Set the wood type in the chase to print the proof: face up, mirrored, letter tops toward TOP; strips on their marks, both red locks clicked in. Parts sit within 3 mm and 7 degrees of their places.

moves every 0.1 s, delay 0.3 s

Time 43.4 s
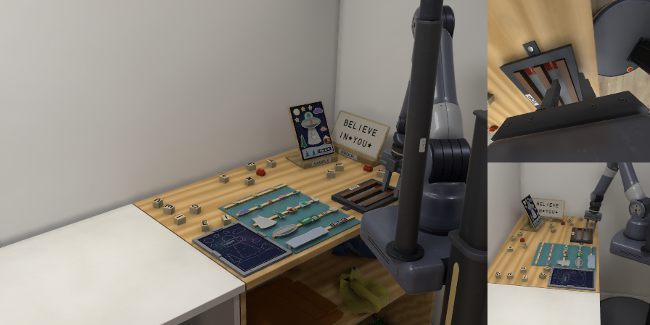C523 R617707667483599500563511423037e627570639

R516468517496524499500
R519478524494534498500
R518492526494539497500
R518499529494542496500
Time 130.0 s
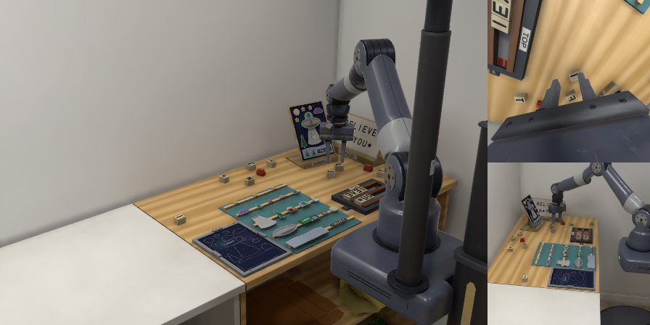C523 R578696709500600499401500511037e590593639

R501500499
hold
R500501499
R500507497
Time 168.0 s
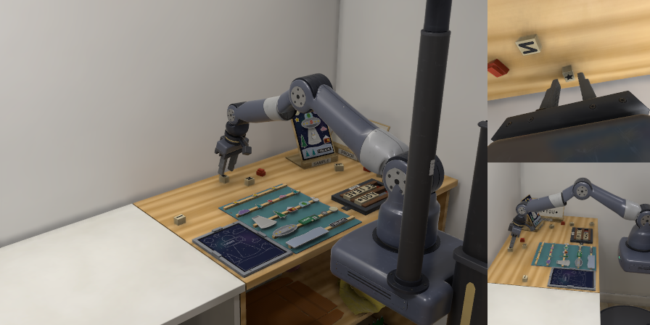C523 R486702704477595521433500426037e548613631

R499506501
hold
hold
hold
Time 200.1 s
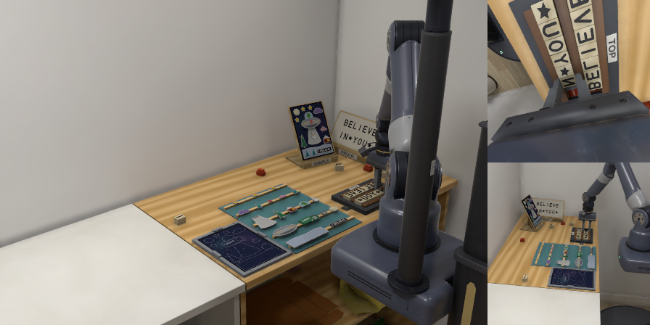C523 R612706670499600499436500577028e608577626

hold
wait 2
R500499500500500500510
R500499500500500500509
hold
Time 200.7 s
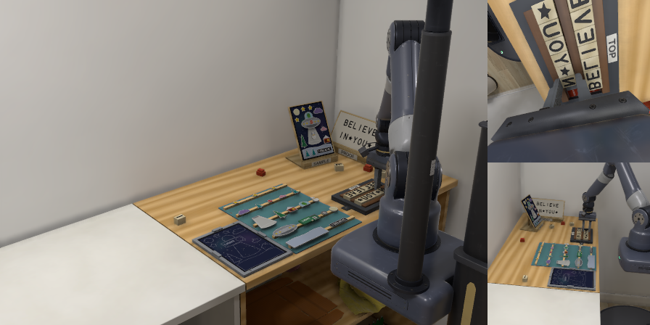C523 R612706670499600499436500577028e608577626

hold
hold
R500500499
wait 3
R500490500
R498479499500499500500
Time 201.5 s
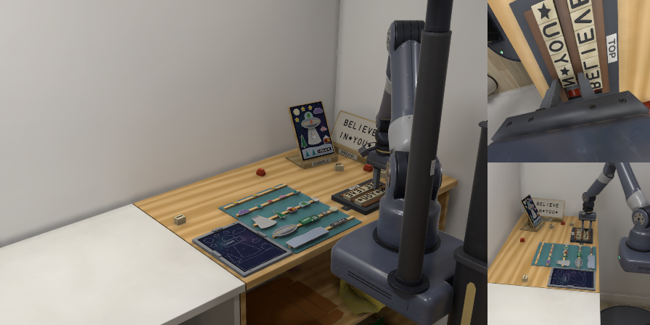C523 R612706670499600499436500577037e608577626

R485470496500495500500
R469469492500491500500
R454480489500487500500
R446493487500484500500
R443499485500483501500
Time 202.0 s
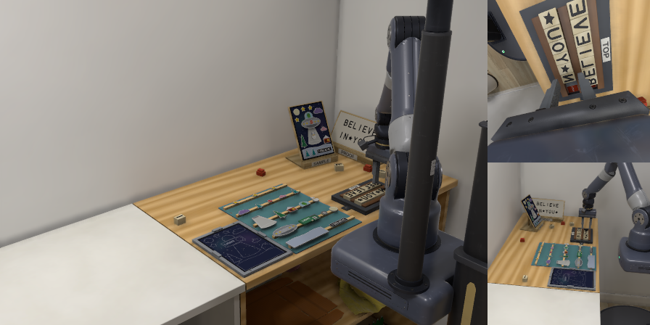C523 R609698670499600499434500575037e606572620

R442500485501483501500
R443500485501483501500
R442500485500483500500
R441500485500483500500
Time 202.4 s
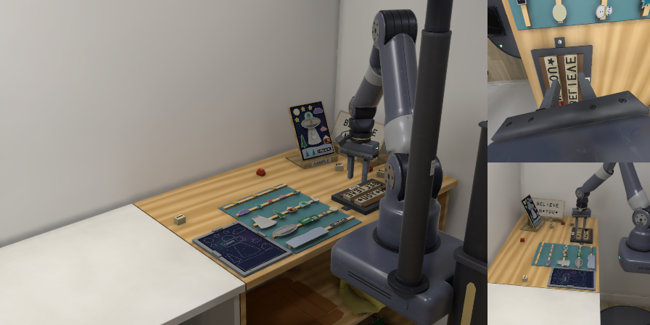C523 R587693665499600499419500558037e595568614

R442500485500483501500
R443500486500483501500
R442500486500483501500
R441500485500483501500
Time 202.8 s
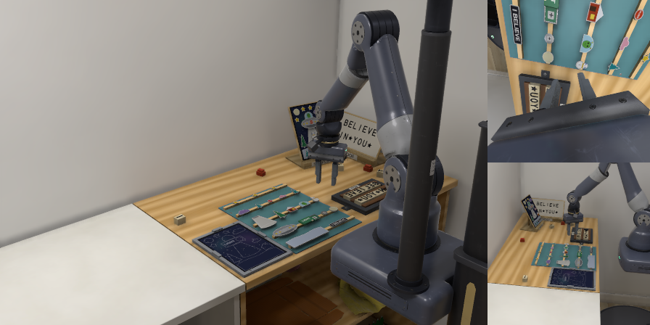C523 R562693658500600499407500536037e582569611

R443499486500484501500
R443499486500483501500
R443500486500483501500
R442500485500483500500
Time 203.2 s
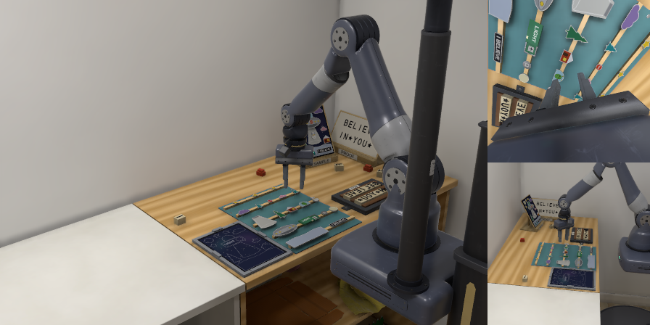C523 R536693652500600499401500511037e569571608

R444500486500483500500
R444500486500483501500
R442500486500483501500
R443499486500484501500
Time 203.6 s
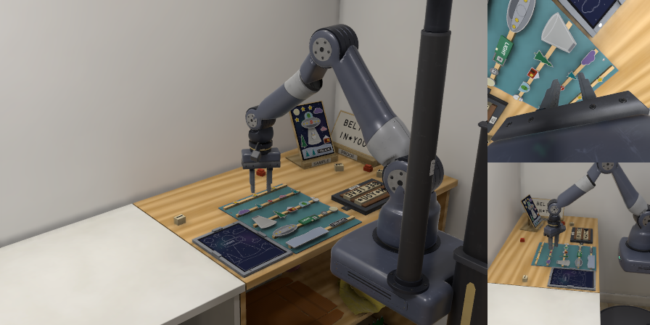C523 R511693646500600499401500486037e556577605

R443499485500483501500
R443499485500483501500
R445500486500484500500
R447504487500484500500
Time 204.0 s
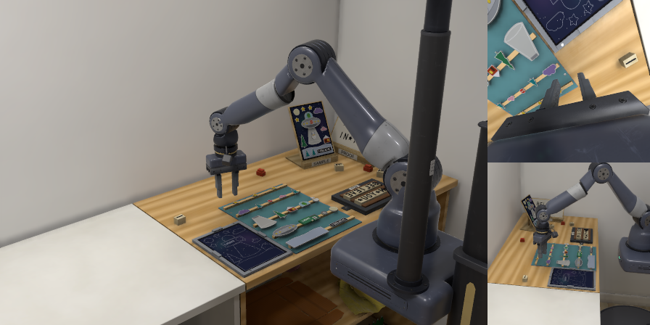C523 R486693641500600500408500461037e543586603

R452508488501485501500
R469513492501491501500
R486516496500496501500
R497511500
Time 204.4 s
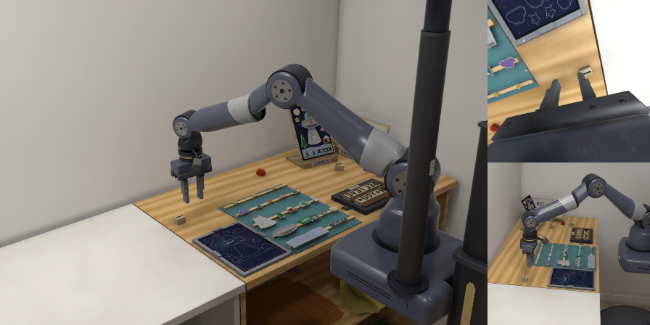C523 R459695634501600500422501438037e527606599

hold
hold
hold
hold
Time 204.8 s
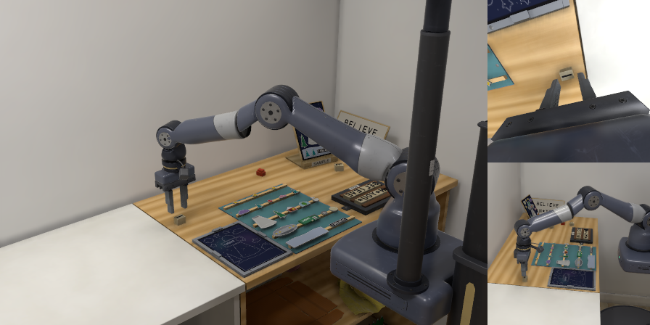C523 R452700632501600500426501433037e524613599

hold
R502498500
hold
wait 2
R503507501
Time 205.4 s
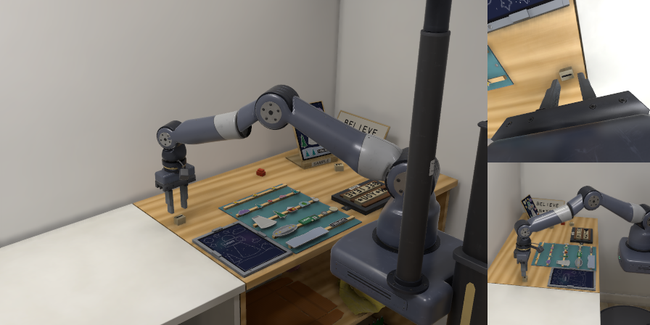C523 R452700633500600500426500433037e524612599

R504514502500501500500
R504517502
R503514500500501500500
R502508500
R501502500
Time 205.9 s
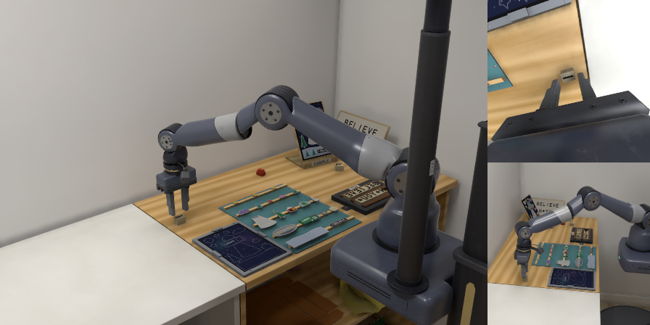C523 R453703633500600500425500433037e524613600

hold
hold
R501499499500500501483
hold
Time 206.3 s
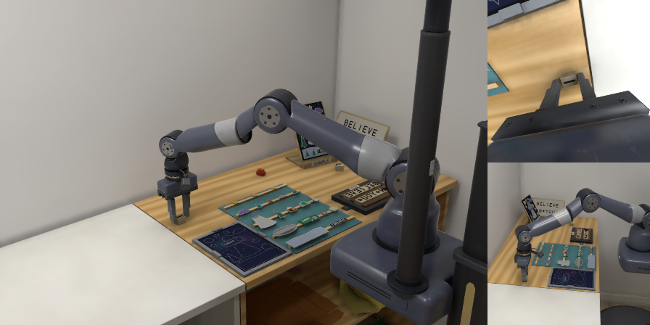C523 R453708633500600500425500434037e523615600

hold
hold
hold
hold
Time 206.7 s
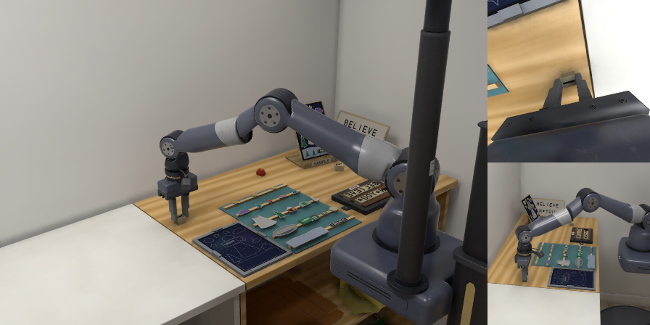C523 R453708633500600500425500434028e524615600

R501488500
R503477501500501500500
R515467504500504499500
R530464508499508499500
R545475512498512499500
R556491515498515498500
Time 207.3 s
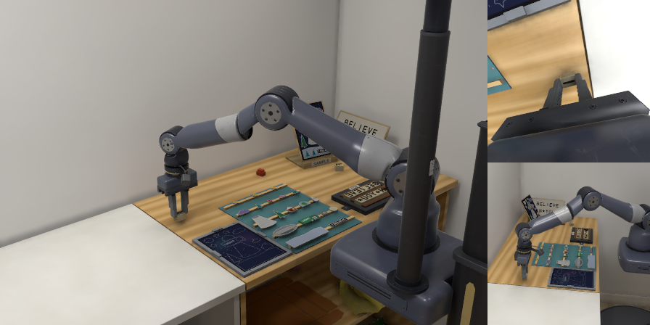C523 R453703633500600500424500434028e525612600

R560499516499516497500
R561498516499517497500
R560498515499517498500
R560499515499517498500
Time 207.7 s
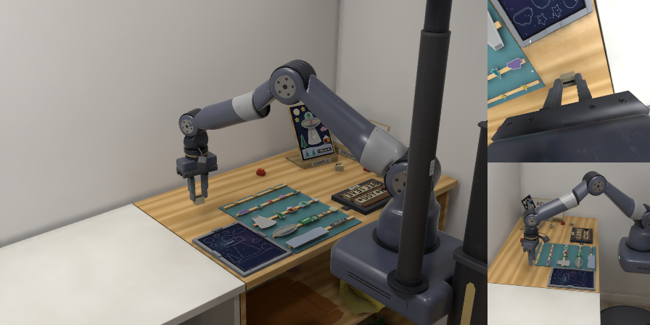C523 R474693639502600498413500451028e538592603

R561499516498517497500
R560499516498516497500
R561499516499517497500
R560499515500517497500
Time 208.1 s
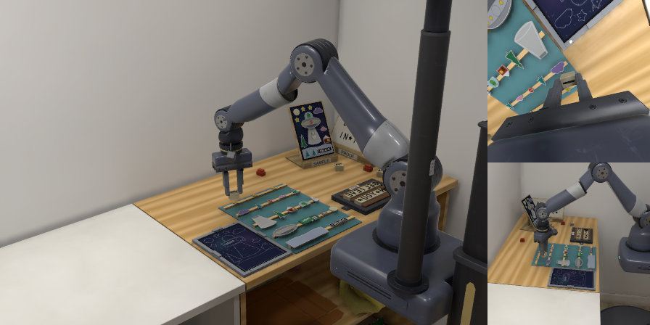C523 R497693645503600496404502471029e548584606

R560499516500516497500
R561499516499516496500
R560499516499517496500
R560499516500517496500
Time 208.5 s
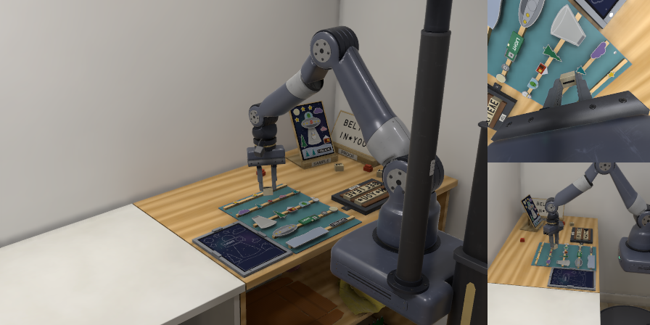C523 R523693651505600493400505496028e561577610

R560499516500517496500
R560499516500516496500
R559499516500516496500
R560499516500517496500
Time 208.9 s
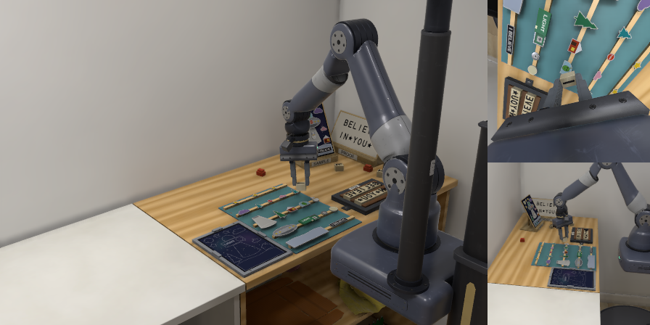C523 R549693658508599490403510521028e573574614

R560500516500516496500
R560500516500516496500
R560499516500516495500
R559500516501516495500
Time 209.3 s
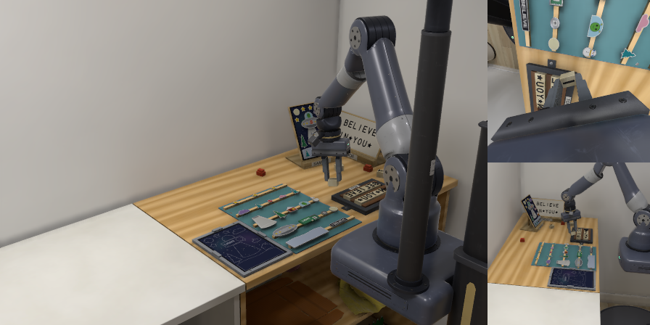C523 R575693665510599487412515545028e585573618

R557502515501516496500
R552505513501514496500
R535511507500509497500
R518515501500504498500
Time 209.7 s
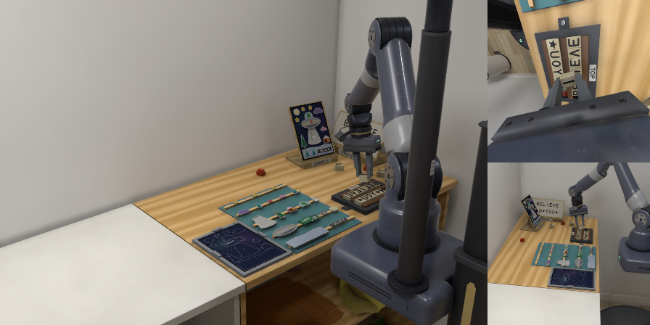C523 R601693672513598484426520564028e597575623

R507511499
hold
hold
hold
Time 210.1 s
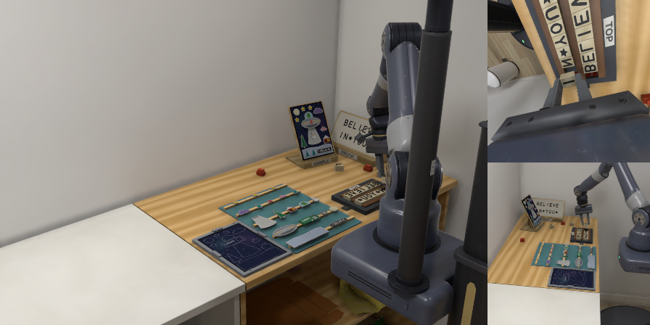C523 R617697675514597482437523575028e605579628

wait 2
R499500499
hold
R499500499
hold
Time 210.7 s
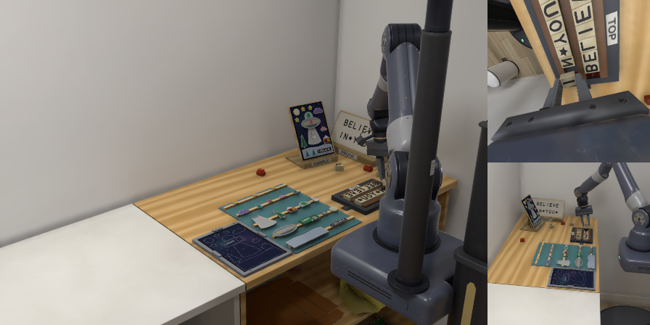C523 R617699675514597483437523575028e605579628

hold
R500504499
R500508499500501499500
R500508499
R500506500
R499504501
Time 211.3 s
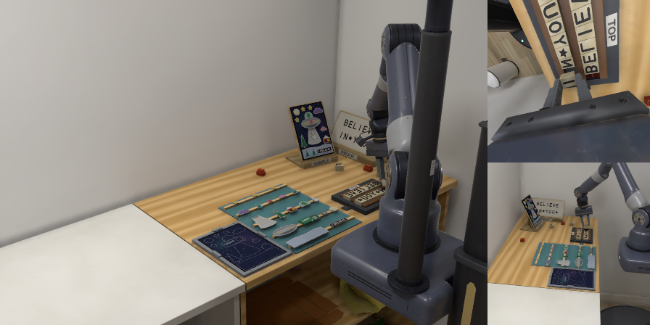C523 R617699675514597483437523575028e605580629

R498501501
R499500501502500501500
R500500500503500502500
R500502499507500506500
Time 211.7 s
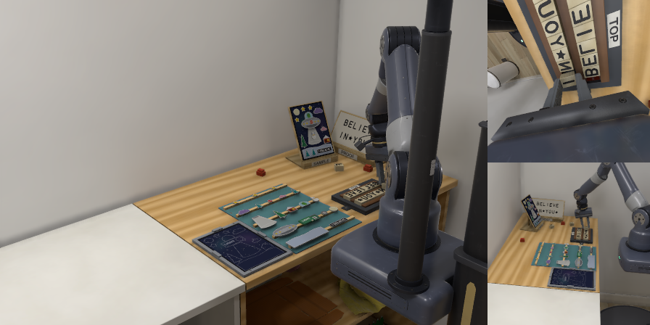C523 R617702675515597482438523575028e605581630

R500504498510500509500
R500505497511500509500
R500505497509500507500
R499505497505500504500
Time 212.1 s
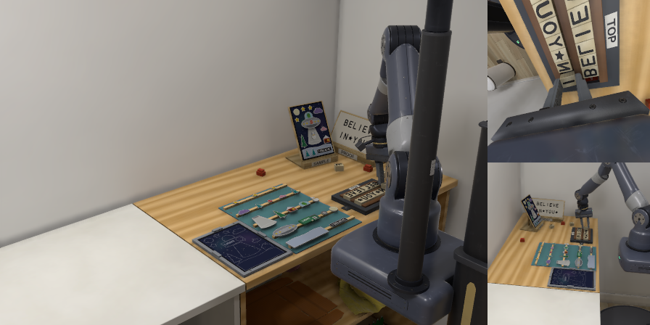C523 R616703675511599487437517576028e606580629

R499505498
R499504498
R500501499
hold
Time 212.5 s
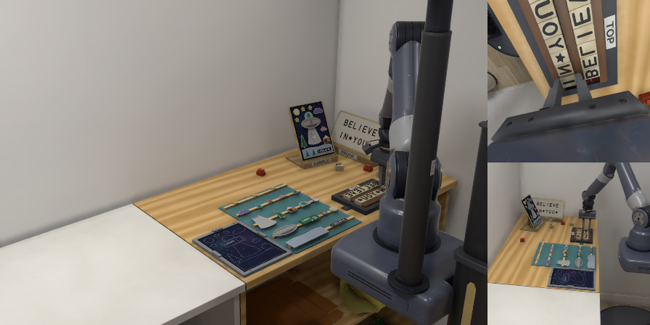C523 R616705674501600500436501577028e609578626

hold
hold
R500499499
hold
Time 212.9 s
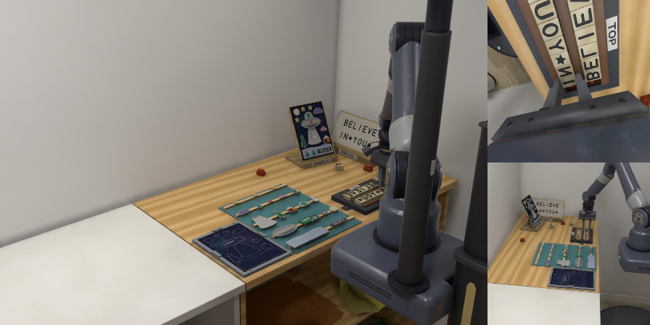C523 R616706674501600500436501577028e609578627

R500499500
R500499500
hold
R500499499500500500510
R500499499500500500509
hold
R500500500
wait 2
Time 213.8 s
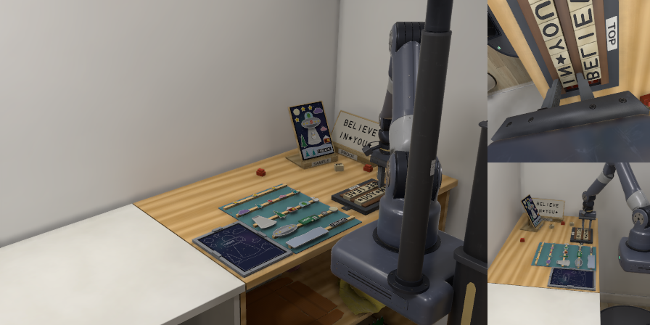C523 R616706674501600500436501577037e609578627

hold
R500488499
R499477503
R498470518501499500500
R496471536500497500500
R495481551500496500500
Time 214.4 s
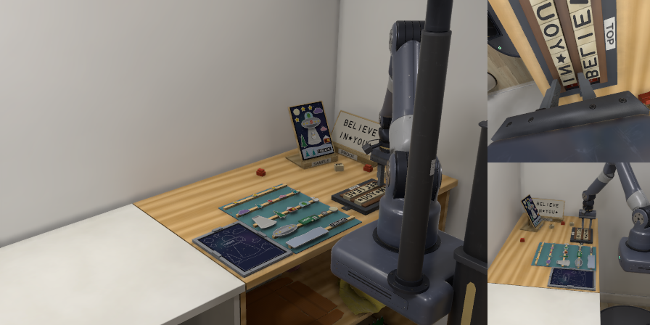C523 R616703674501600500436501577037e609577626

R494493560500495501500
R494500563500495501500
R494501563500495500500
R494503560501495500500
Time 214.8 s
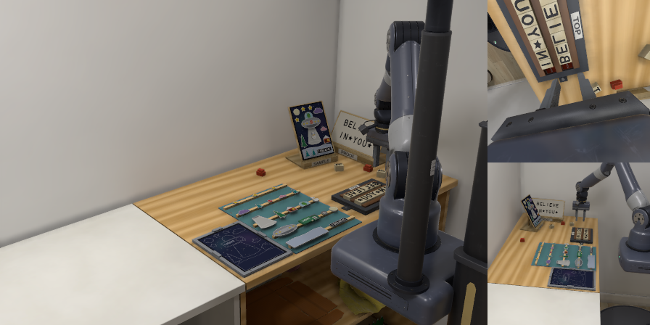C523 R614693691501600500433501574037e608577626

R495506554501496501500
R497513535
R498518518501499500500
R499512506
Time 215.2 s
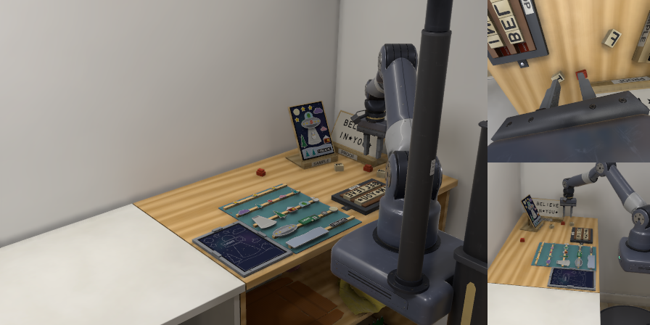C523 R612694717500600499428501569037e607595641

R500503501
hold
hold
hold
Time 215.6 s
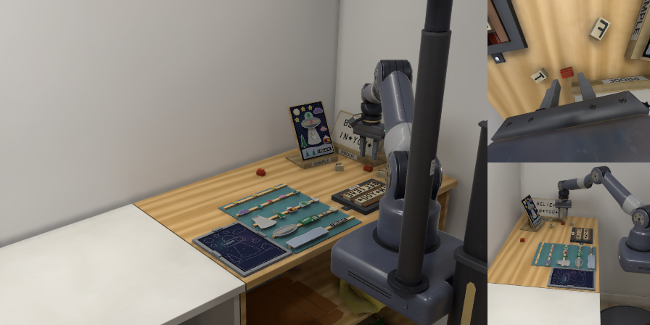C523 R611700725500600500427500568037e606607648

hold
R502506498500502500489
R503512497500503500500
R503516498500503500500
R501515499
R500511499
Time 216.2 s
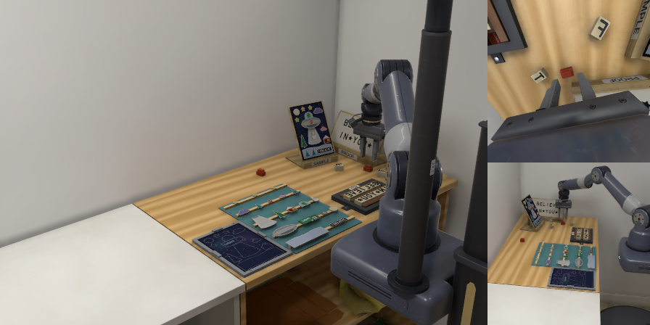C523 R612701725500600500427500569033e607608648

R500507499
R500504499
hold
hold
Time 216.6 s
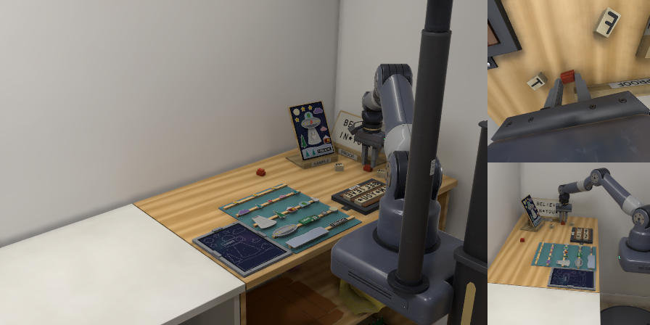C523 R612707724500600500429500571026e607611649

R500499499
R500498499
hold
R500498499
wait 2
R500499499500500500486
hold
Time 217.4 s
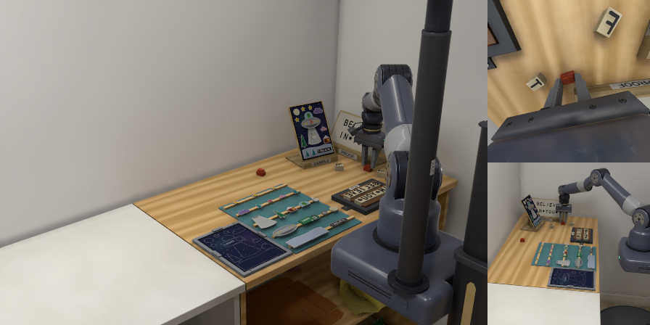C523 R612708724500600500429500571026e607611649

hold
hold
hold
hold
R500487499
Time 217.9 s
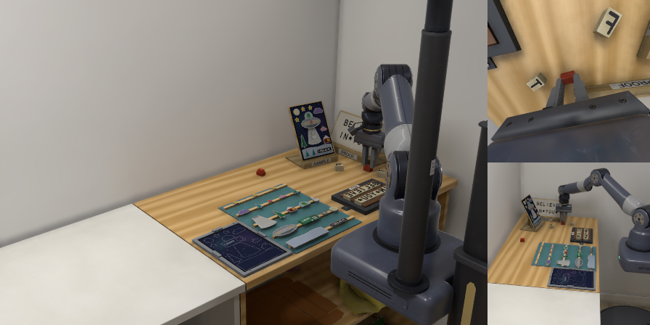C523 R612708724500600500429500571020e607611649

R501475496501500500500
R502466483502501502500
R503465466504503503500
R505476450505504504500
R505491440506504506500
R505499437506504507500
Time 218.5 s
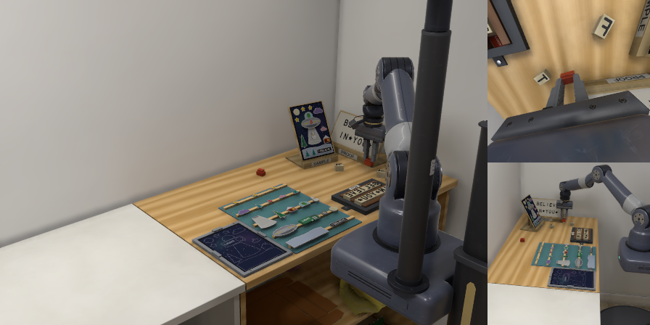C523 R612699722499600501430498571020e607603645

R505503441505504506500
R503511459503503504500
R500516480501502502500
R499512492
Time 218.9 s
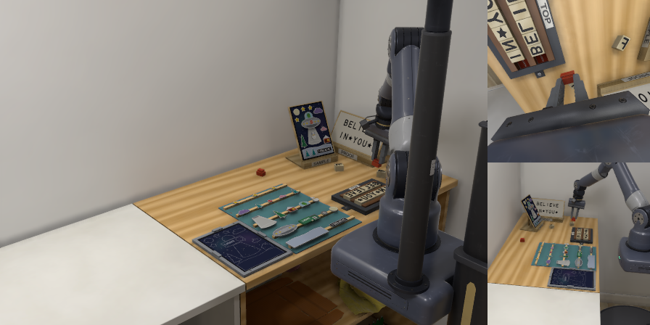C523 R614693698491599511434486574020e611580629

hold
R500500499
hold
R500501500
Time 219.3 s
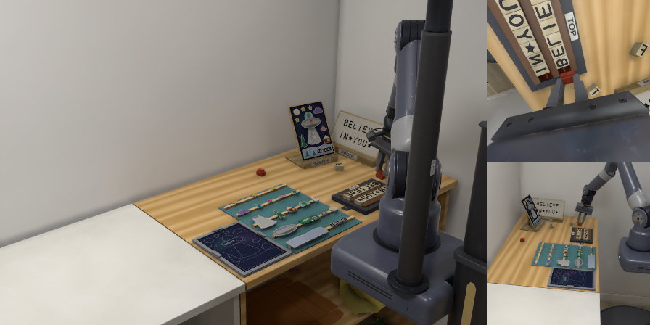C523 R615698687488598515438481576020e612576625

R500505499
R500509499501500499500
R499509499
R499507498
R499504496
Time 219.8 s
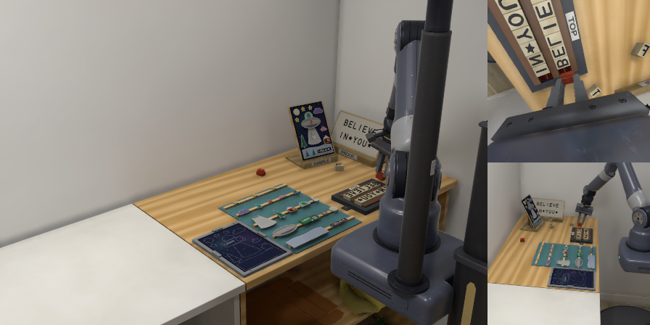C523 R615699687488598514437481576020e612577625

R498501494
R499500496499500499500
R500501498497500498500
R499503500494500495500
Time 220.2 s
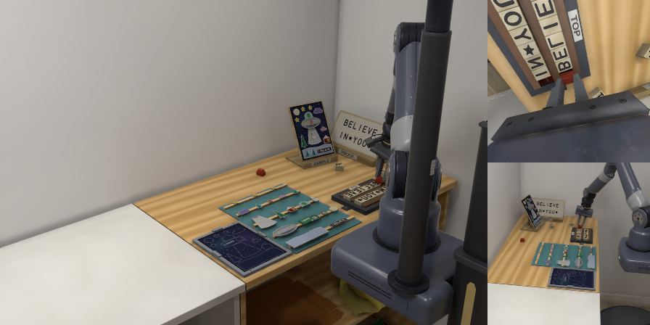C523 R614703686489598515437481576020e612578627

R498504500492500493500
R498505501491500493500
R500505501492500494500
R500502501496500496500
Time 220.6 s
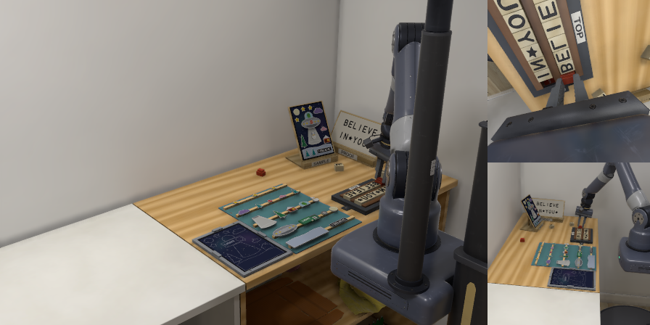C523 R614703685492599511437487576020e611579627

hold
hold
hold
R500502500
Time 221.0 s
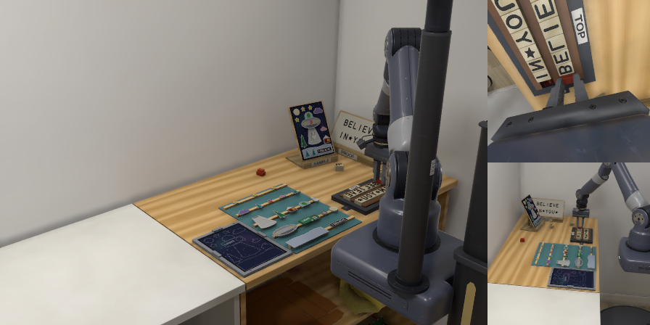C523 R614705686501600500436501577020e608583631

R500505500
R501506499
R501507499
R500510499
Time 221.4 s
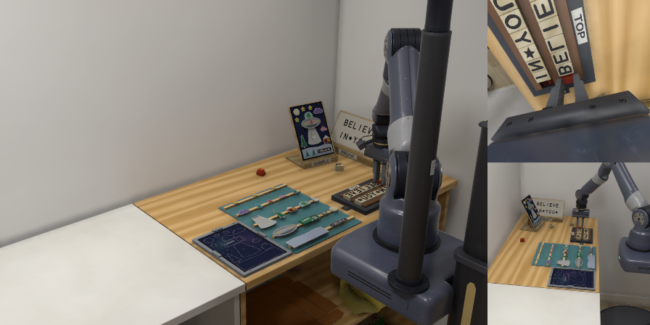C523 R614706686501600500436501577020e608583632

R500513499
R500513499
R500514499
hold
